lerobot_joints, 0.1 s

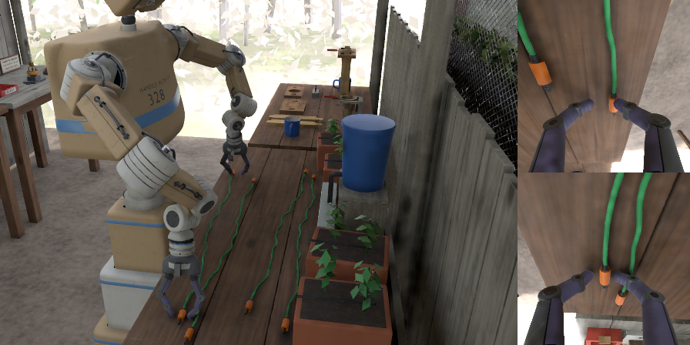R joints 66 42 -120 105 -66 -38 153, 241 -387 16, 2 -30 -95, 100 6 0, 30, tips 0 -24 146, 0 23 146. L joints 58 58 -110 110 -63 -40 144, 198 431 23, -3 27 -96, -100 -4 2, 29, tips 0 23 145, 0 -22 146. Torso joints 625. Base. Camera 588 -1269 809, -16 90 -41, 98 17 0
{"right_j1.pos": 66.0, "right_j2.pos": 42.1, "right_j3.pos": -119.9, "right_j4.pos": 105.1, "right_j5.pos": -65.9, "right_j6.pos": -37.7, "right_j7.pos": 153.2, "right_grip.pos": 24, "right_thumb_x.pos": 0.0, "right_thumb_y.pos": -23.6, "right_thumb_z.pos": 145.8, "right_index_x.pos": 0.0, "right_index_y.pos": 22.7, "right_index_z.pos": 146.2, "left_j1.pos": 58.0, "left_j2.pos": 58.4, "left_j3.pos": -110.2, "left_j4.pos": 110.1, "left_j5.pos": -63.0, "left_j6.pos": -39.9, "left_j7.pos": 144.1, "left_grip.pos": 23, "left_thumb_x.pos": 0.0, "left_thumb_y.pos": 22.8, "left_thumb_z.pos": 144.5, "left_index_x.pos": 0.0, "left_index_y.pos": -22.5, "left_index_z.pos": 146.4, "t1.pos": 625.0, "forward.pos": 0.0, "left.pos": 0.0, "turn_left.pos": 0.0}

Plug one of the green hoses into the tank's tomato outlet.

{"right_j1.pos": 65.8, "right_j2.pos": 42.1, "right_j3.pos": -120.0, "right_j4.pos": 104.9, "right_j5.pos": -65.5, "right_j6.pos": -37.9, "right_j7.pos": 153.0, "right_grip.pos": 24, "right_thumb_x.pos": 0.0, "right_thumb_y.pos": -23.2, "right_thumb_z.pos": 145.6, "right_index_x.pos": 0.0, "right_index_y.pos": 23.1, "right_index_z.pos": 146.1, "left_j1.pos": 58.4, "left_j2.pos": 59.4, "left_j3.pos": -109.8, "left_j4.pos": 111.9, "left_j5.pos": -63.1, "left_j6.pos": -40.9, "left_j7.pos": 144.9, "left_grip.pos": 24, "left_thumb_x.pos": 0.0, "left_thumb_y.pos": 24.8, "left_thumb_z.pos": 148.5, "left_index_x.pos": 0.0, "left_index_y.pos": -22.8, "left_index_z.pos": 146.4, "t1.pos": 624.1, "forward.pos": 0.1, "left.pos": 0.0, "turn_left.pos": 0.0}
